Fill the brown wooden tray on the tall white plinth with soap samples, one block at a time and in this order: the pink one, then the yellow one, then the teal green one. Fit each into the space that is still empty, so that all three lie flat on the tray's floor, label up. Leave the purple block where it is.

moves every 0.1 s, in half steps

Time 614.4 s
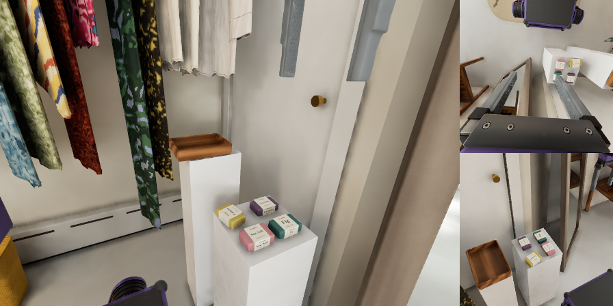C522 R523500312500600501454500589080e443416281

R500500500500500500492
R500512508
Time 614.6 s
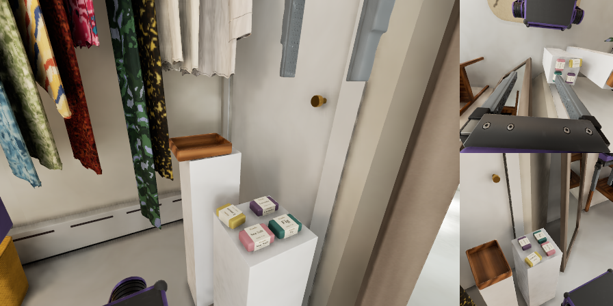C522 R524500312501600501454500589072e443416281

R498528522
R498548536
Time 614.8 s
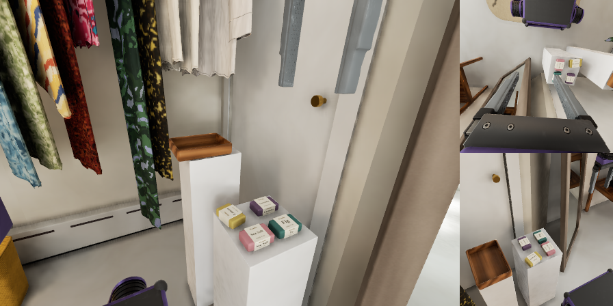C522 R523504315500600501454500589072e444416281

R498562548
R496578556
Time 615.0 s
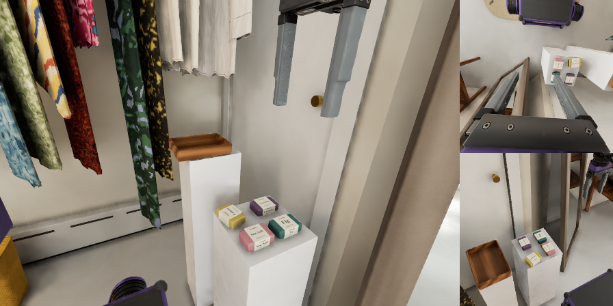C522 R523512320500600501454500589072e447418283

R496588564
R496596566
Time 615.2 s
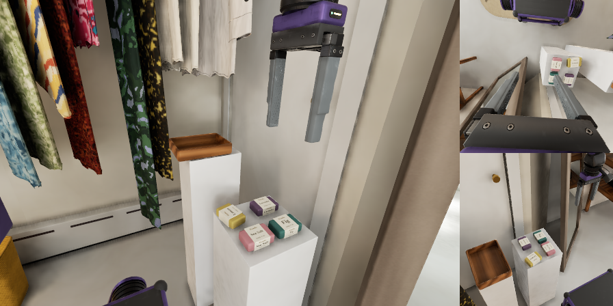C522 R523522327500600501454500589072e452420287

R496598566
R496598564
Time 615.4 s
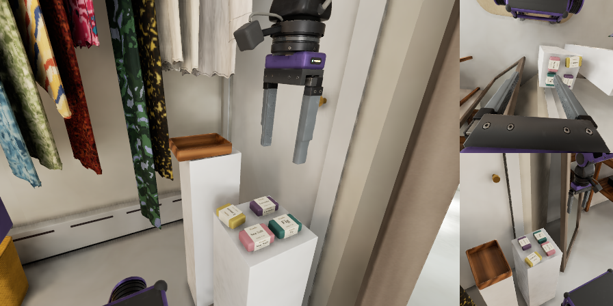C522 R522530333500600501454499589072e457424291

R496598562
R496600560500500498500
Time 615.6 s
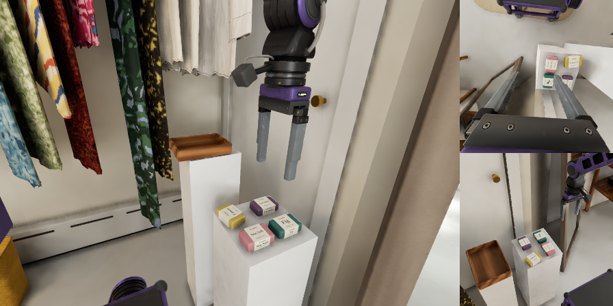C522 R522544341500600500454500589072e463428297

R496600560
R496602556
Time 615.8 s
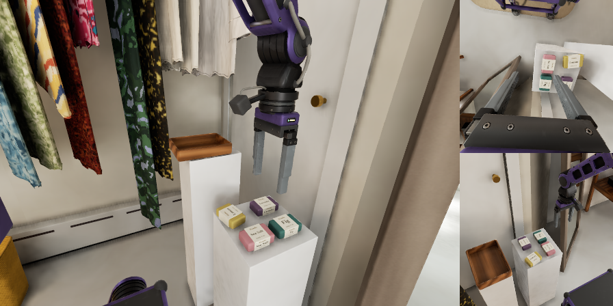C522 R521555348500600500454500589072e468434303

R498604552
R498606548
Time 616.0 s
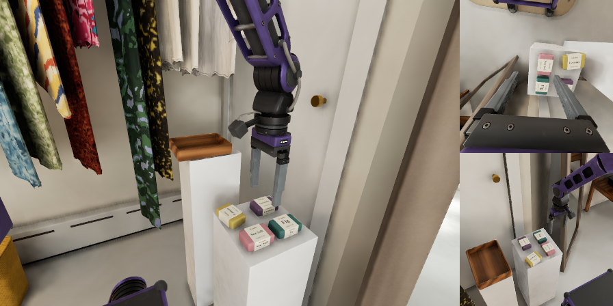C522 R521564352500600500454500589072e472440309

R498608546
R498600536
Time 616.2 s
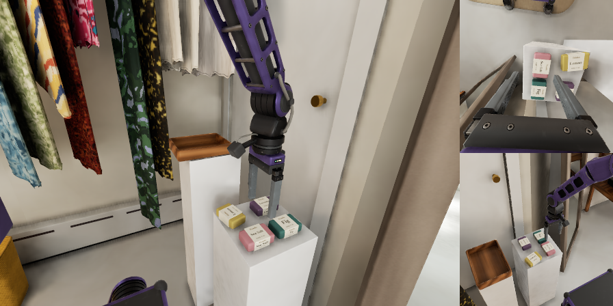C522 R521579358500600500454500589072e476449315

R498588526
R500570514
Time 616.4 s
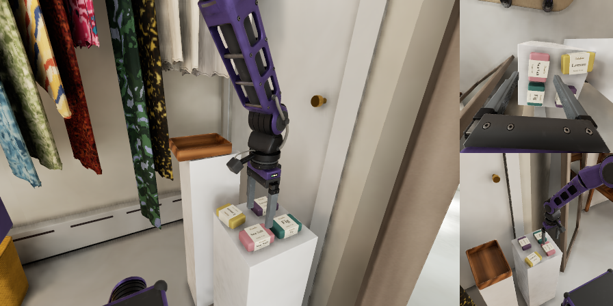C522 R520588361500600500454500589072e479456319

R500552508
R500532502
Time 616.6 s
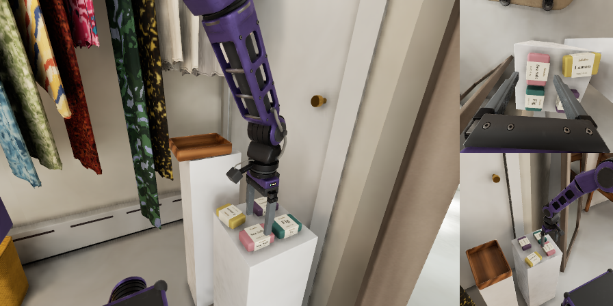C522 R520593361500600501454500589072e481460321

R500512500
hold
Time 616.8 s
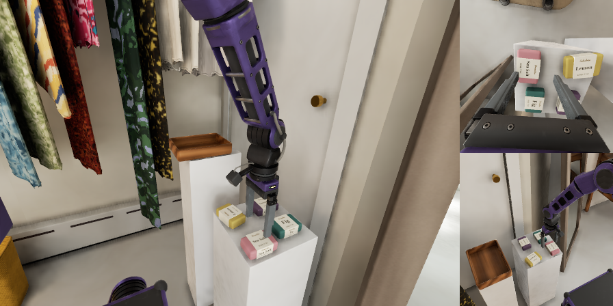C522 R520593361500600501454500589072e481461322

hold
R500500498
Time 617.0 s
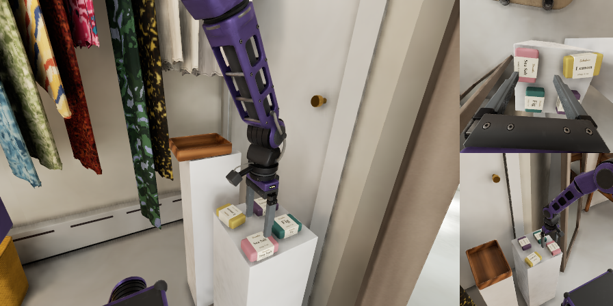C522 R520593361500600501454500589072e481461322

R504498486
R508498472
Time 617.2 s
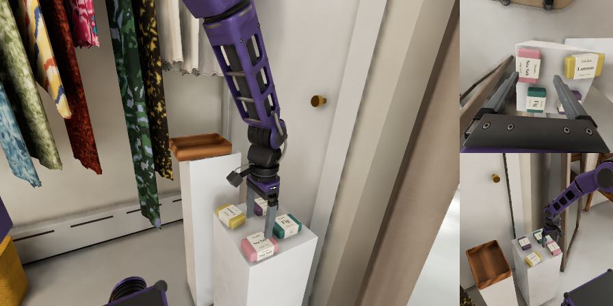C522 R521593359501600501454500589072e481461321

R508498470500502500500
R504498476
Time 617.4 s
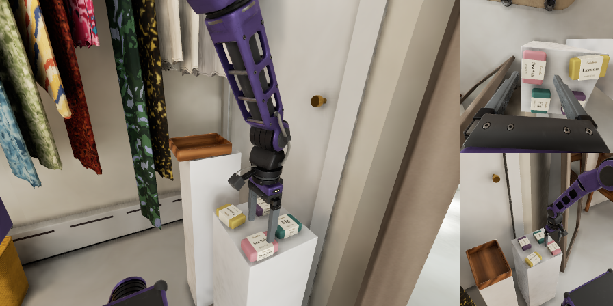C522 R522593356500600501455500589072e482460319

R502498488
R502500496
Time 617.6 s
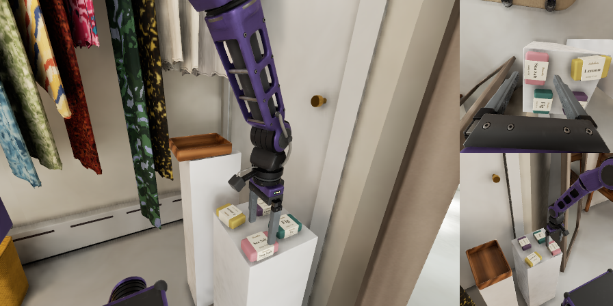C522 R522593355500600501455500589072e482459318

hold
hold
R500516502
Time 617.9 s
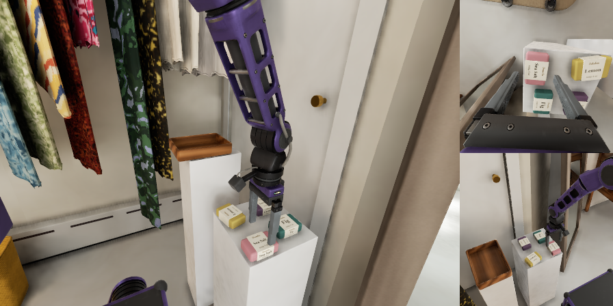C522 R522593355501600501455500589072e482459318

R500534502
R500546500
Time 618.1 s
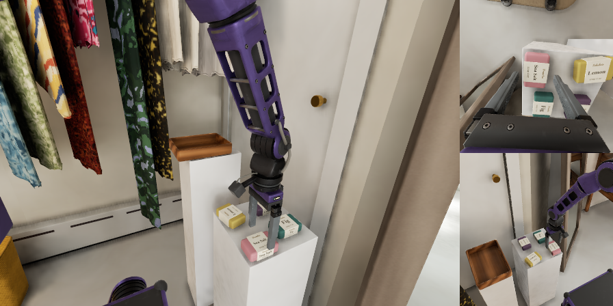C522 R522598355500600501455500589072e483462319

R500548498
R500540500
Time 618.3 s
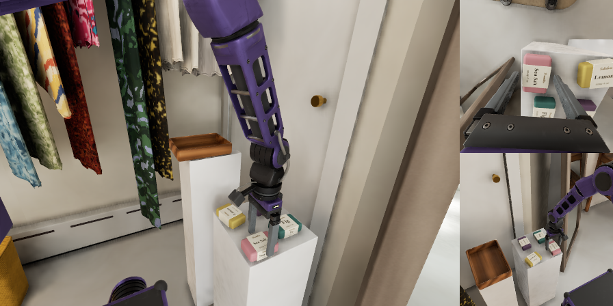C522 R522603355500600501455500589072e485466320

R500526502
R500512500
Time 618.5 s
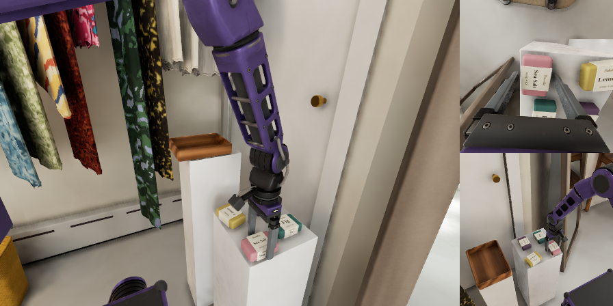C522 R522605355500600501455500589072e485468321

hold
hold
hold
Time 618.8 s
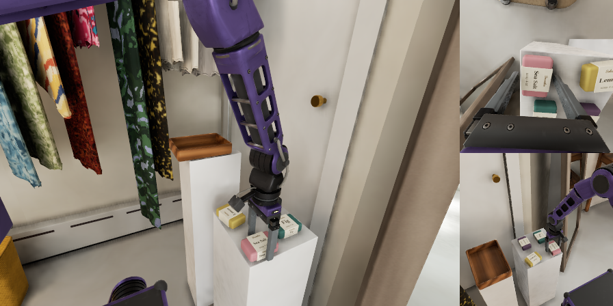C522 R522605355500600501455500589072e486469321

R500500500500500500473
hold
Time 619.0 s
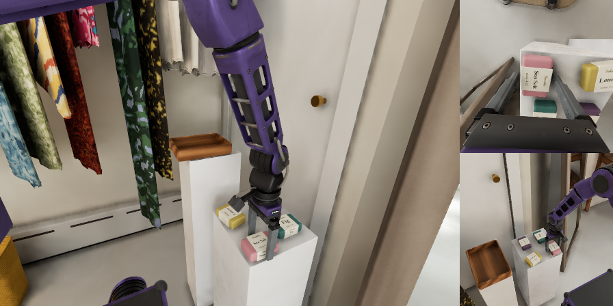C522 R522605355500600501455500589063e486469321

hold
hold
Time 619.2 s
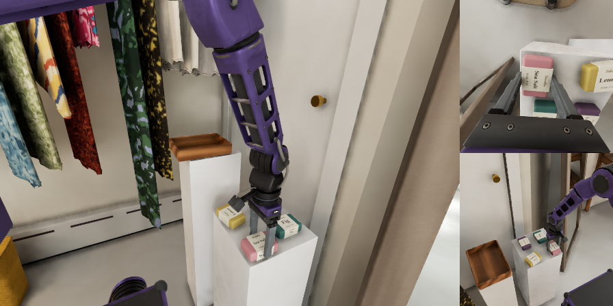C522 R522605355500600501455500589054e486469321

R500488500500496500500
R500468500500486500500
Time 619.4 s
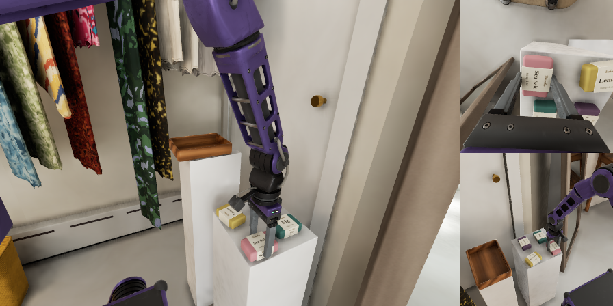C522 R522605355500600501454500589054e486468321

R494444508500474500500
R486428518500464500500
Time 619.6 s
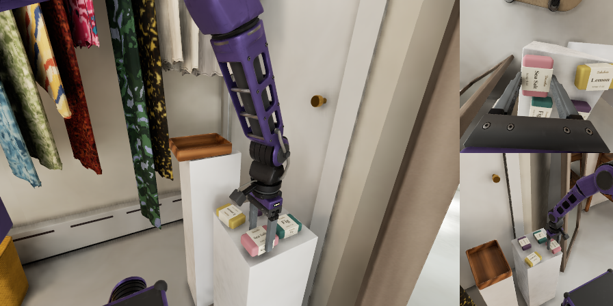C522 R522599356501600501446499584054e484464319

R474418532500460500500
R462414546500460502500
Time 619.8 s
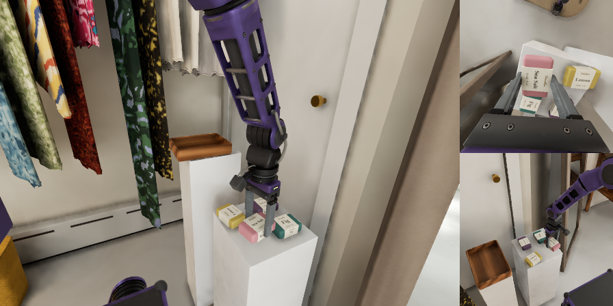C522 R520592358501600501437500577054e481457318

R450418560498460502500
R446422566498458500500
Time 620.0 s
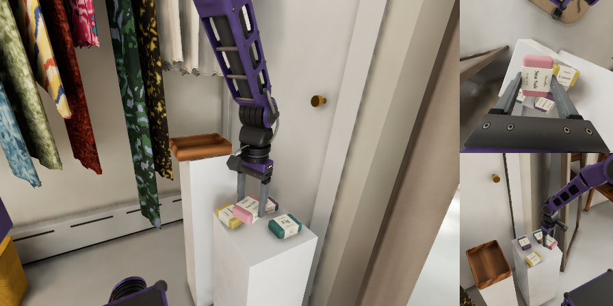C522 R514581365500600501423500564054e477452318

R442426570500460500500
R440430572500460502500
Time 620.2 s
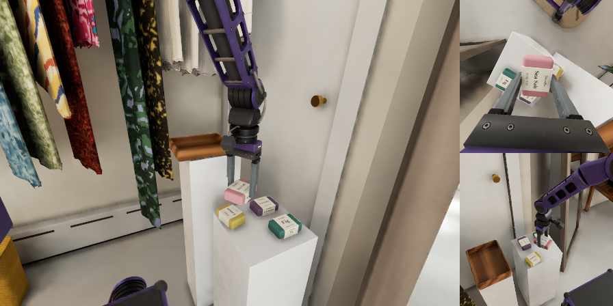C522 R507573373500600501414500551054e473448319

R439438574500460502500
R437440578500458500500
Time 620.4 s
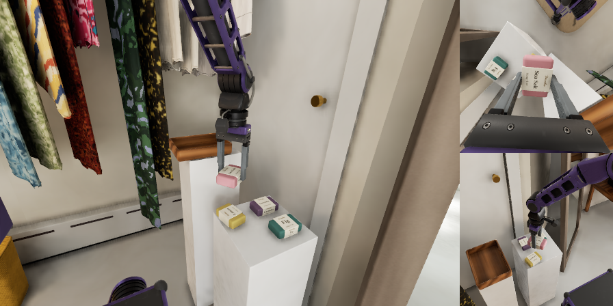C522 R501566381500600501407499538054e469446320

R435444578500458500500
R435448580500460500500
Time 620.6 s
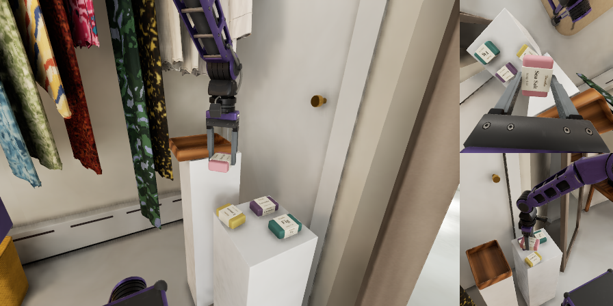C522 R494559389500600500402500522054e466445323

R433452582500460500500
R431458584500460500500
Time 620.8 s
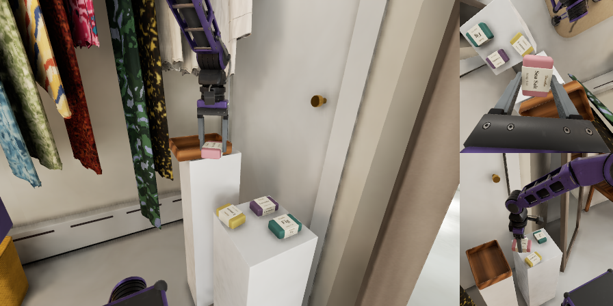C522 R488555396500600500401500511054e463445326

R431466584500460500500
R431474584500460502500e484532542
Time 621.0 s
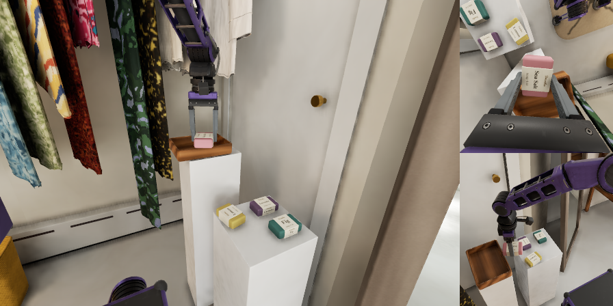C522 R478550407500600500400500492054e460447331

R435486580502460502500
R444500568502460500500
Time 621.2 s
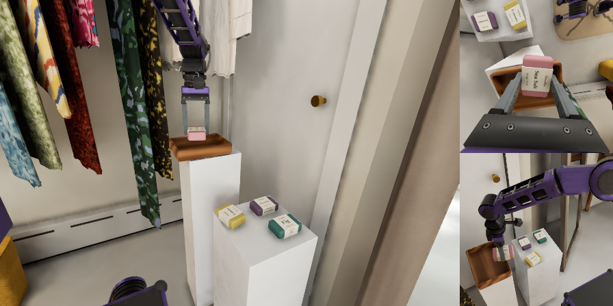C522 R471548416499600500403499477054e458451335

R458510550500462500500
R474520532500468500500
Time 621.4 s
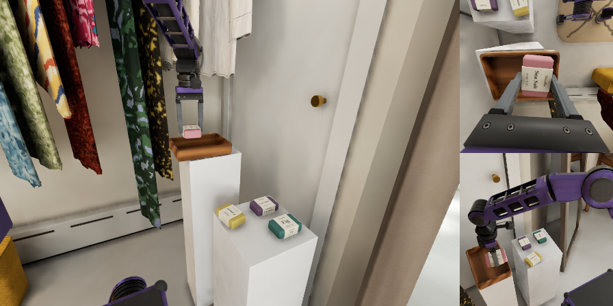C522 R466549422499600500407499463054e456456340

R488520516502480500500
R494510506502492500500
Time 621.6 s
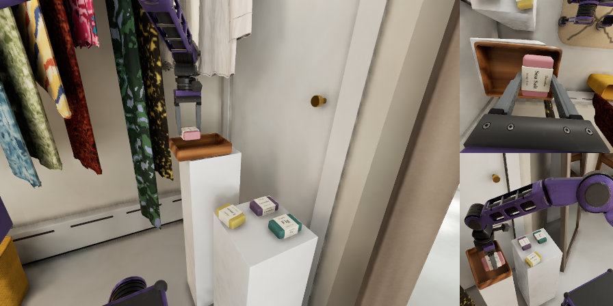C522 R465552424499600500411500455054e456458341

hold
hold
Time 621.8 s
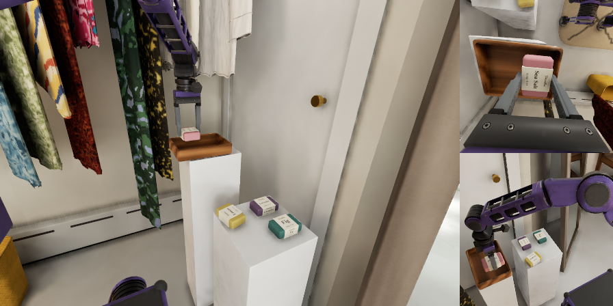C522 R464552424499600501411500454054e456458341

hold
R498510498
R496522496
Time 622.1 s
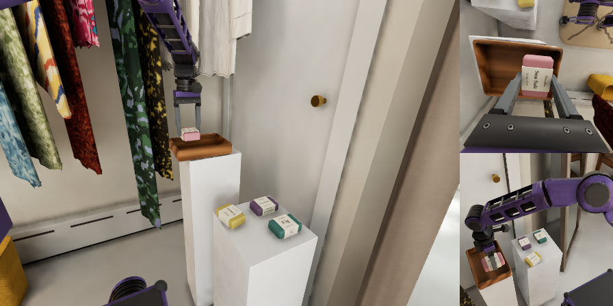C522 R464553424499600501411500454054e456458342

R496540496
R496548498
